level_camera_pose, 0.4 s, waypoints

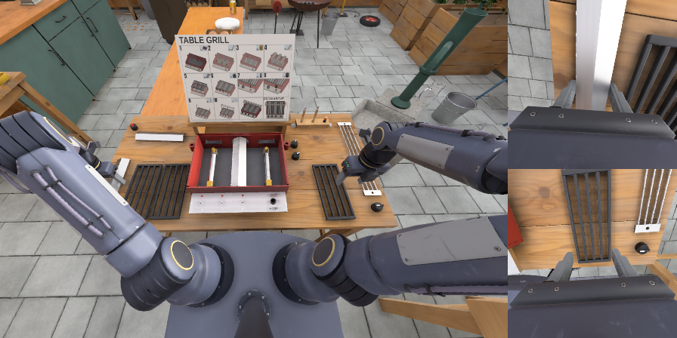R 328 540 288, 0 100 0, 100 0 5, 68. L -588 670 351, 0 100 0, 100 0 6, 56. Base. Camera 1504, 0 85 53, 100 0 0
R582635322500600500600500505068 L353668338500600500600500506056 B500500500

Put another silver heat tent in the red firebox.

R582635322500600500600500506068 L355662338500600500600500506046 B500501500
